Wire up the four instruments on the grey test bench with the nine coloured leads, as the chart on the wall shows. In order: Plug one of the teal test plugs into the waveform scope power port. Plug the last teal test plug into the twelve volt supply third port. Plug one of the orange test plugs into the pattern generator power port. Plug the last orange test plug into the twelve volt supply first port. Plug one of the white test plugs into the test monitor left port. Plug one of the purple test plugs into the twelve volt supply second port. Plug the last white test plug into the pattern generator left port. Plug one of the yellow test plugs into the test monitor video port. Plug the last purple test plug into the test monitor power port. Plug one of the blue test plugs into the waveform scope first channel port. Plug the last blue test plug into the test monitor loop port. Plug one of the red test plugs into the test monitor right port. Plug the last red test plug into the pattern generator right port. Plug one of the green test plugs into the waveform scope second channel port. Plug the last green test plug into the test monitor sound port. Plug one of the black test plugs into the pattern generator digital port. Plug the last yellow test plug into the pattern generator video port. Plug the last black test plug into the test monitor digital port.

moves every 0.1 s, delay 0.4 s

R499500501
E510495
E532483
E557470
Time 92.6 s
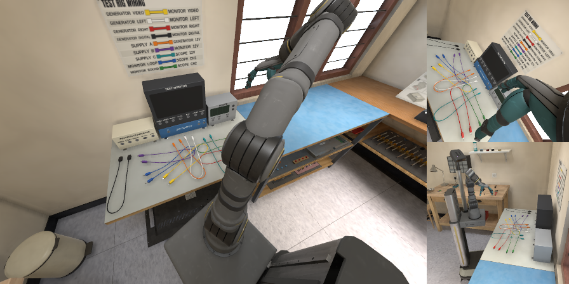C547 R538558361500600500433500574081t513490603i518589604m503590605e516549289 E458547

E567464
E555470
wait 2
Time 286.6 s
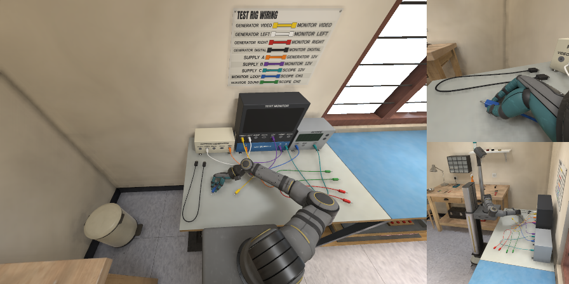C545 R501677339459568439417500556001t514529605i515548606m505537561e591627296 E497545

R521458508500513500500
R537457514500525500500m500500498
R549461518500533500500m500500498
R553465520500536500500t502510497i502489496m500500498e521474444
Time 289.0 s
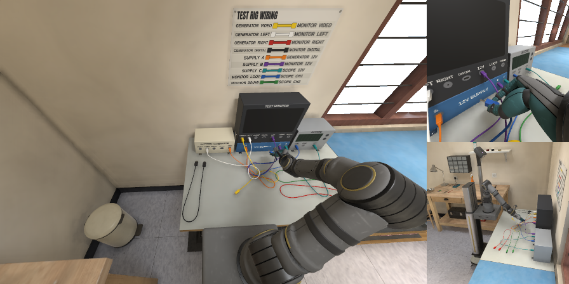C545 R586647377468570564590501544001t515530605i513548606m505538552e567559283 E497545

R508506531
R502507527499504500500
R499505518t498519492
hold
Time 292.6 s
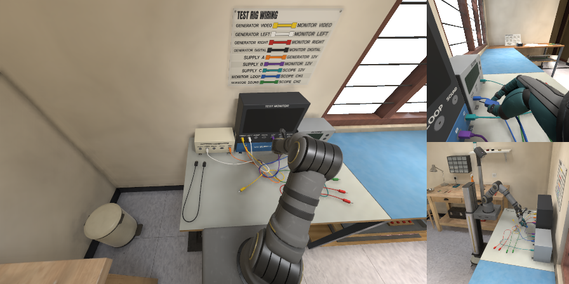C545 R608645386516568572598499479001t513529605i516548606m505538552e558564299 E497545

R499503515t503514495i500486494
Rt502509498i499491497
Rt503509497
Rt501510497
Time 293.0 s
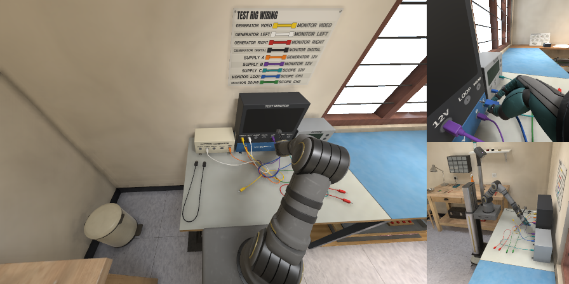C545 R603646393499568573600500501001t513529604i516548606m505538552e559565300 E497545

hold
hold
hold
hold
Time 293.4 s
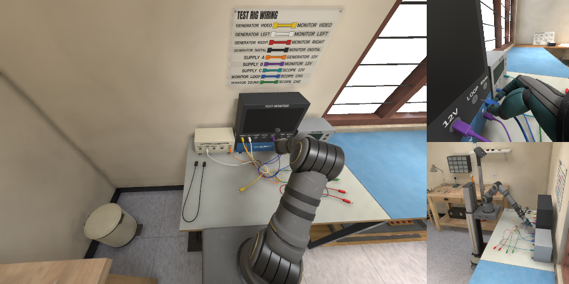C545 R603646396499568573600500502002t515529605i513549606m505538552e559567302 E497545

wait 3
Rt499509497
hold
R500499504497497500500
R501499508495494500500
R500499510495494500500
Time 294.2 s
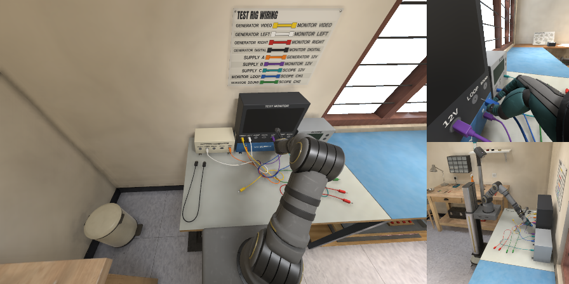C545 R603646396499568573600500502002t515529605i513549606m505538552e559567302 E497545

R500500509497496499500
R500500509
R499500509
R499500507
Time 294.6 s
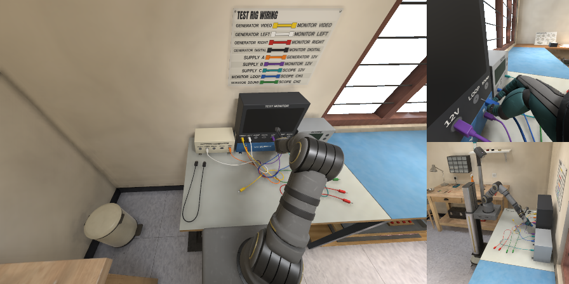C545 R603646397496571571600500506002t515529604i513549606m505538552e559567303 E497545

hold
Rt499511497i502488496
Rt500513496i503486495
Rt500514495i503484493
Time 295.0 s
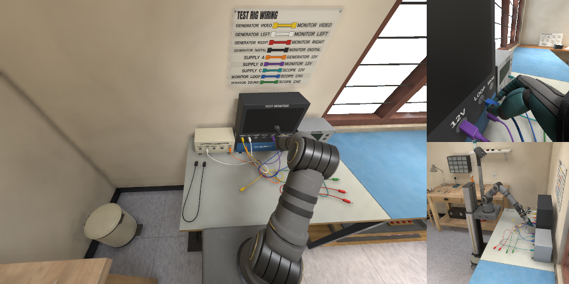C545 R602647400495572569600500508002t515529604i513549606m505538552e559569304 E497545

Rt500516494i503482492
Rt501521492i503478490
Rt503532483i506469481m500500501
R499500503t504537479i506465476
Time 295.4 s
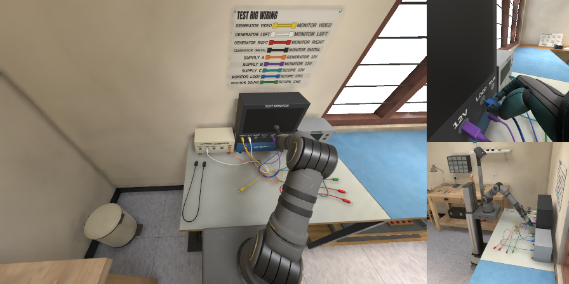C545 R602646401495572569600500508001t514529605i514549606m505538552e559569304 E497545

R499500504t504537478i507464475
R499500505
R498500506
R498500507
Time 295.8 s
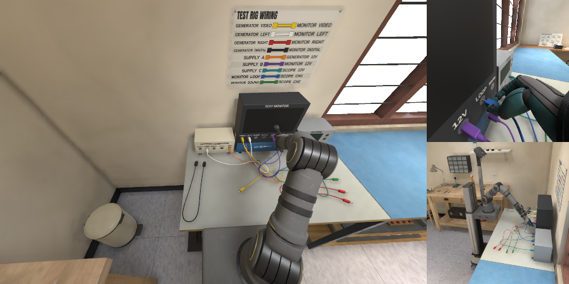C545 R602646401495572569600500508001t514530604i514548605m505538553e558569305 E497545

R498500507
R497500507
R497501508
R497501508
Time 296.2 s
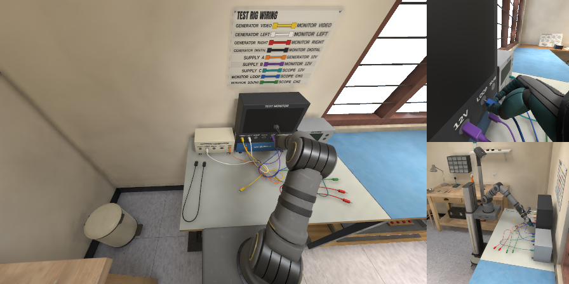C545 R602646402495572569600499508000t514530604i513548605m505538553e558569305 E497545

hold
R496501507
hold
hold
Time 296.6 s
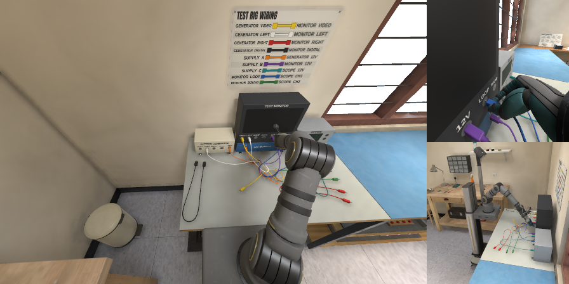C545 R602646403495572569600499507000t513531604i513548605m505538553e558570306 E497545

hold
R496501507
R495501508t507535479m500500499
R495501510
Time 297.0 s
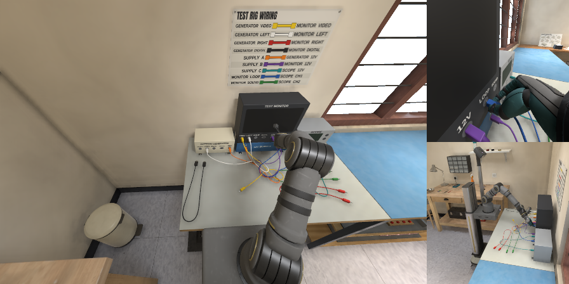C545 R602646403496572569600499507000t512531604i513548605m505538553e558570306 E497545

R495501510
R495501510
hold
hold
hold
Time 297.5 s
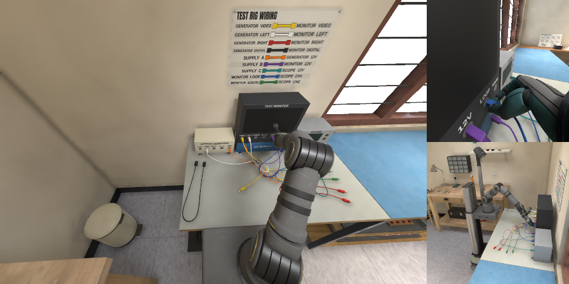C545 R602646404496572569600499507000t513531604i513548605m505538552e558571307 E497545

R496501505
R497501502
R498501500
R498501498
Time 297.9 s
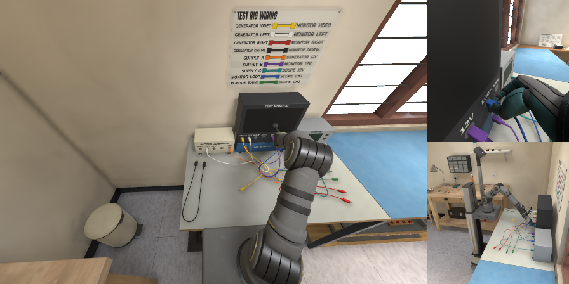C545 R602646404496572569600499507000t513531604i513548605m505538552e558571307 E497545

R498500498500499501500
hold
R498500499
hold
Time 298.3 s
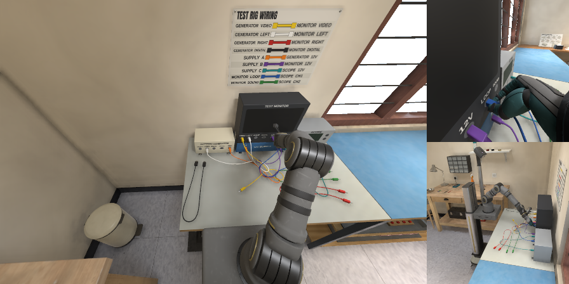C545 R602646403495572569600499507000t514531604i514548605m505538552e558570306 E497545

hold
R498500500t504528486i506471484
R499500500500500500500t501510497i502489496
Rt500499500i500501500
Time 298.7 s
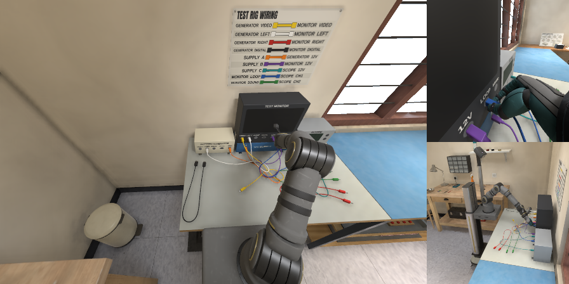C545 R602646403495572569600500508000t515531604i514548605m505538552e558570305 E497545

Rt500499500i500501500
Rt500498500i500501500
R500498499t500498499i500501499
R501489491t500494500i500504499m500500501
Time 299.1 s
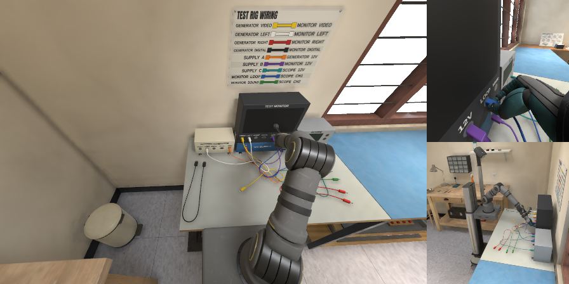C545 R602646403495572569600500508002t515530604i514550606m505538552e558570306 E497545

R501479480t499490500i499510499m500500502
R502476466501500500500t498490500i499511499m500499506
R502479455502500500500i499506500m500500505
R502489450502500500500t499497500m500500505
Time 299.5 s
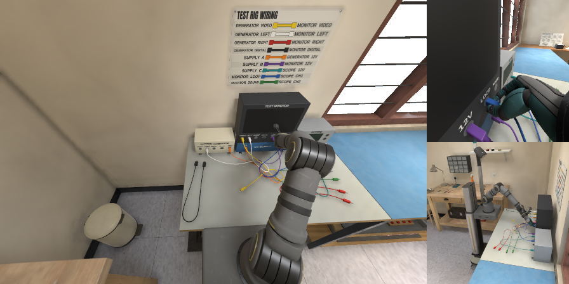C545 R602646402495572569600500508006t515527604i514553605m505538553e558569305 E497545

R502497450502500501500m500500504
R501502455502500501500m500499504
R501502463502500501500
R501497474502500500500
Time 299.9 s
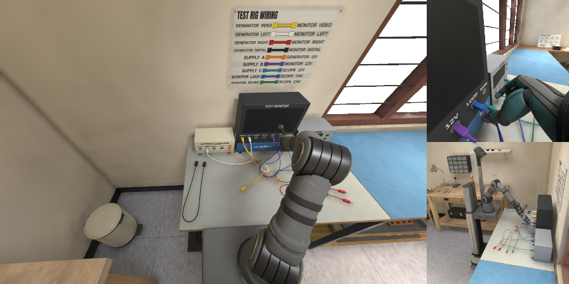C545 R603638389495570571600499508020t513517604i512562605m505538558e556560294 E497545

R501493483
R501493491
hold
hold
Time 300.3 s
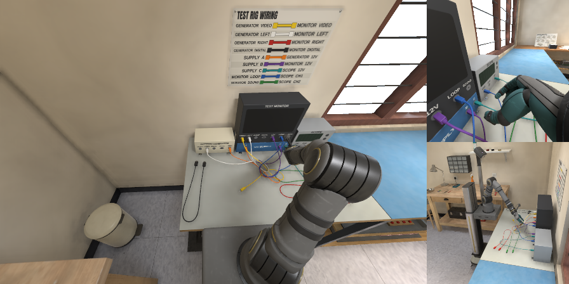C545 R603638375494568573600500508020t513517604i512562605m505537562e556555285 E497545

hold
B500499500
B500491500
B501476500
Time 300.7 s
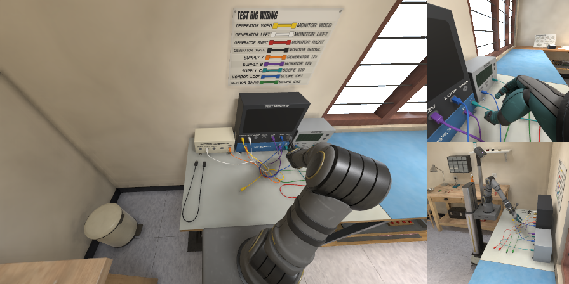C545 R603637373495568573600500508020t513517604i512562605m505536562e555554283 E497545

B502461500
B502452501
B502453501
B501462500
B501477500
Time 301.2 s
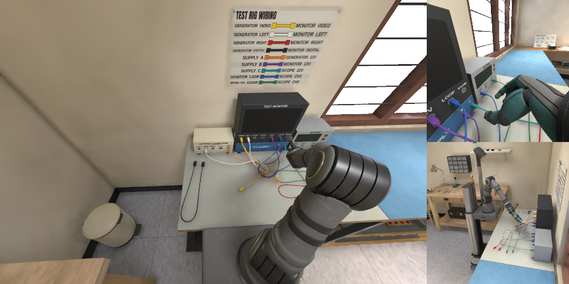C545 R604636373495568573600499508020t513517604i512562605m505536562e559554283 E497545

hold
hold
hold
hold
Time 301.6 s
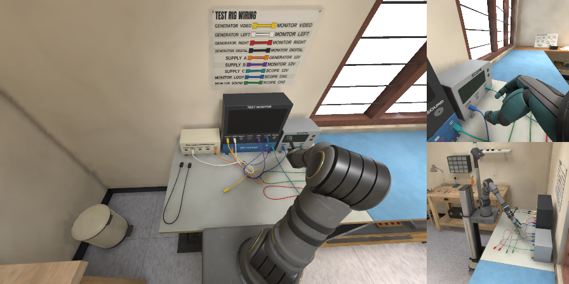C545 R603637373494568573600500508020t513517604i512562605m505536562e554554283 E497545

hold
hold
hold
R502498496500506500500
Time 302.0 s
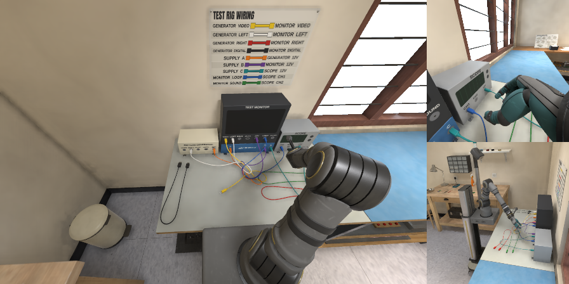C545 R603636373495568573600500508020t513517604i512562605m505536562e555554283 E497545

R505497490500514500500
R508501483500523500500
R510508477500530500500
R511513474500535500500
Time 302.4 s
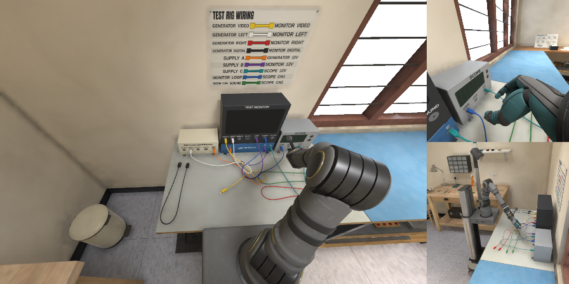C545 R604636372496568573600500506020t513517604i512562605m505536562e554554283 E497545

R511516473499537500500
R511516473499537500500
R512516473499537500500
R512516474499537500500
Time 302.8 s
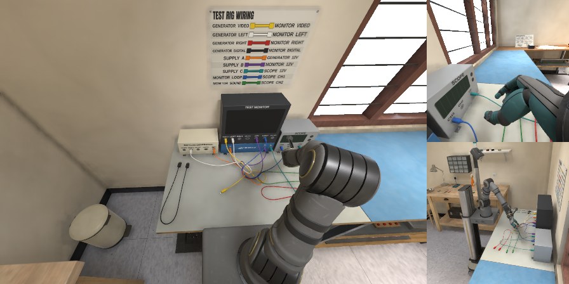C545 R608638365519568571597500475020t513517604i512562605m505536562e551554285 E497545

R512516475500537500500
R513516475500537500500
R513516475500537500500
R514515475499536500500
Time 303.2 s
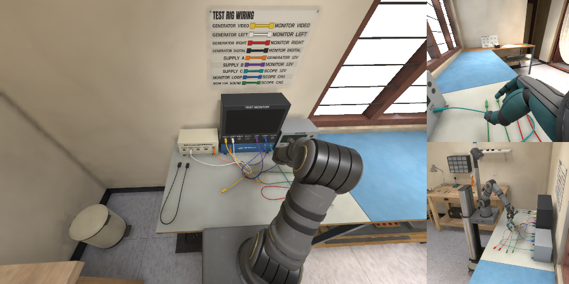C545 R613643355547568556577500436020t513517604i512562605m505536562e553558292 E497545

R514515476499536500500
R514515476500536500500
R514515476500537500500
R515516475500536500500
